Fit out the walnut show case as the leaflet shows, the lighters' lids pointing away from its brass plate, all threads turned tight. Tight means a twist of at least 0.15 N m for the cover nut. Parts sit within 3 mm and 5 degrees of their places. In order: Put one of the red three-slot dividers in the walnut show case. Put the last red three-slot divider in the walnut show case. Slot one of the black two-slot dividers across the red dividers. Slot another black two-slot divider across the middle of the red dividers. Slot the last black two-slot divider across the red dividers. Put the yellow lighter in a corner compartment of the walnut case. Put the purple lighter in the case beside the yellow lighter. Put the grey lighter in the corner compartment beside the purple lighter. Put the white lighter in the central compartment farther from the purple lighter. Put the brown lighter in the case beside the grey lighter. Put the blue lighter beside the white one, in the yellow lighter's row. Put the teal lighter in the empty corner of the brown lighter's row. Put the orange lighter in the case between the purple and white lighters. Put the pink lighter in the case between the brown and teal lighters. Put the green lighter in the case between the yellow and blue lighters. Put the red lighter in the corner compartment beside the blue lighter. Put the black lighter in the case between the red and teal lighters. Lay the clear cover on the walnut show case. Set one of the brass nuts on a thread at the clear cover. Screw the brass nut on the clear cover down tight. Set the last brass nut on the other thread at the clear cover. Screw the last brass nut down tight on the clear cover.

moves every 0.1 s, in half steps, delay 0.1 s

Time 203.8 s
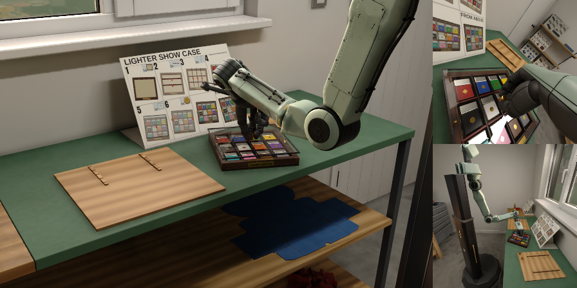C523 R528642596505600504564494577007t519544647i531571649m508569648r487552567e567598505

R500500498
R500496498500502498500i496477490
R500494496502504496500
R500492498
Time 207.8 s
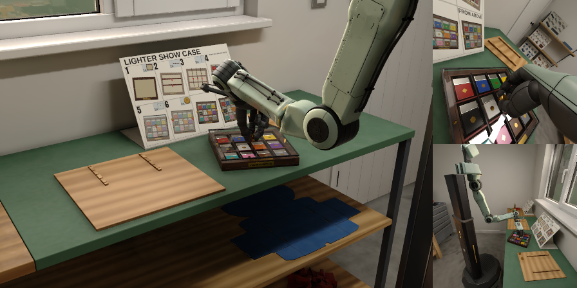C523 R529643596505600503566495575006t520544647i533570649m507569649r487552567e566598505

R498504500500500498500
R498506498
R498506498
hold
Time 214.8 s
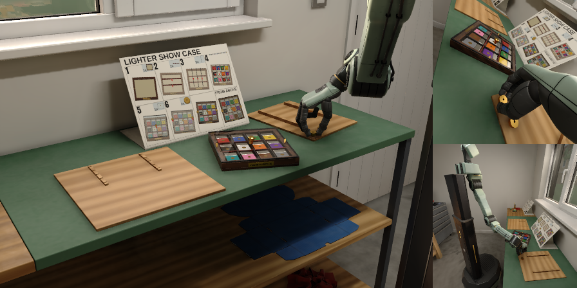C523 R583650626500600500400500508015t520539648i530573649m508572649r487549576e597581545

Ri499489497r500500497
Rr500500497
Rt501520494m500490496r500501497
Rt501518495i498491497m500491497r500501497
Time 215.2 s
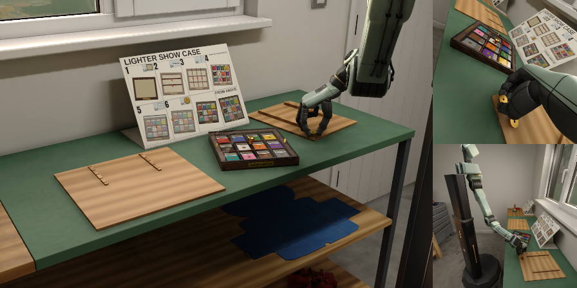C523 R583650626500600500400500508015t520539648i531573650m507572649r487549572e597581545

R500498500t501515495i498493497m500492497r500501497
R500488500t501512497i498494498m500493498r500501497e500490498
R500470500t500510498i499495499m500495498e500474498
R500456500t500509498i499495499r500501498e500464498
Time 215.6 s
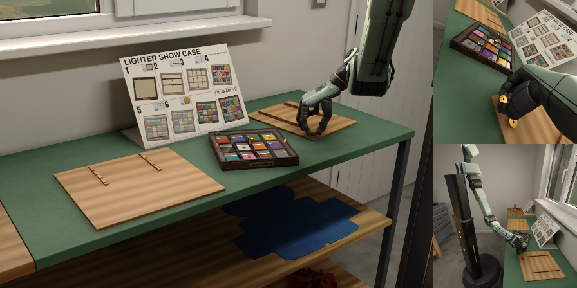C523 R583646626500600500400500508016t520538648i531573650m508572650r487550568e597579545

R500452498t500508498i499496499r500502499e500462496
R500456498t500507498m500496498e500462498
R500460500t500505499i500498499m500497499e500460500
R500470500t500504499i500499499m500498499r500499501e502460500
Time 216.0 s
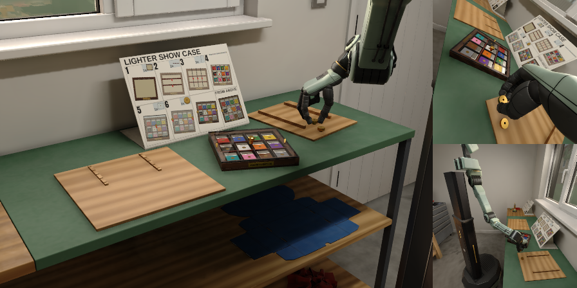C523 R583637626500600500400500508017t520537649i530573650m508572650r487552568e597570545

R500486500t500503499r500499502e502470500
Rt500504499e500488500
Rt500506498i500497499
Rt500511497i499495499m500495498
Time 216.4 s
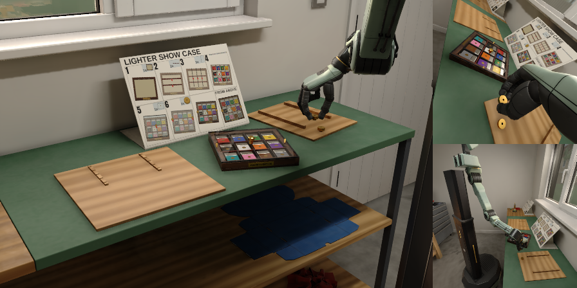C523 R583635626500600500400500508017t519537648i531573649m508573650r487551569e597567545

Rt501514496i499494498m500494497r500500499
R498498498500498500500t501514496i499493498m500492497
R486496485500486502500r500500498
R469496471500470502500
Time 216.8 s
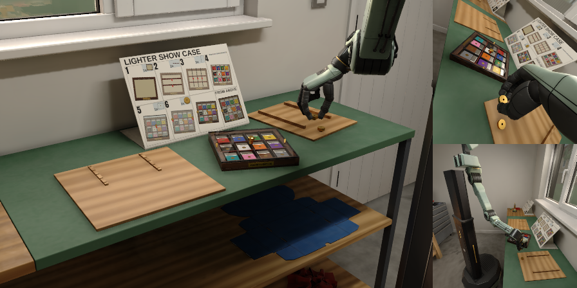C523 R581635624500600500400500500016t519538648i531573649m508572650r487551568e596567545

R448498454500452500500i499494498m499493497
R433498441500438498500
R426502434500432500500t501512497i499495499r500501500
R426508432498430500500
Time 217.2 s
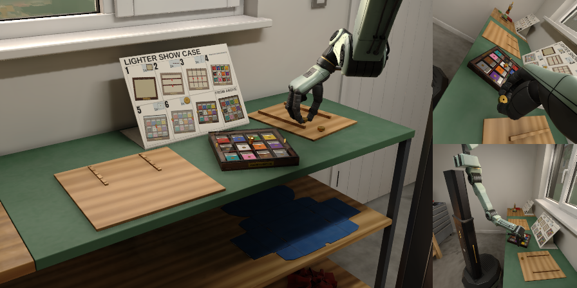C523 R569635613500600501408501461016t519538648i531573649m508572650r487551567e589569544

R433514439498438500500
R446516452498450500500t501511497m500494498
R466522470498468500500t501510497i499496498m500495498
R484524486498486500500t501508498i499496499
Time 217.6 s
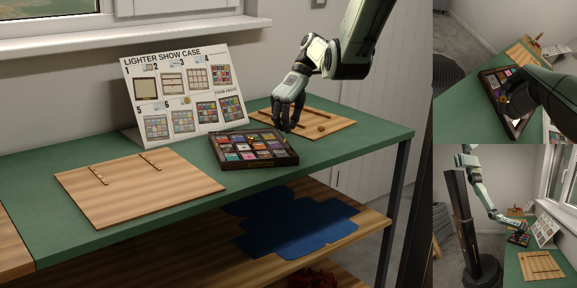C523 R557639603500600501429501430016t519538648i531573650m508572650r487552567e581569543

R496516496i499497499m500496498
Rt500509498i499496499m500495498
R500500500
R500500498500498500500
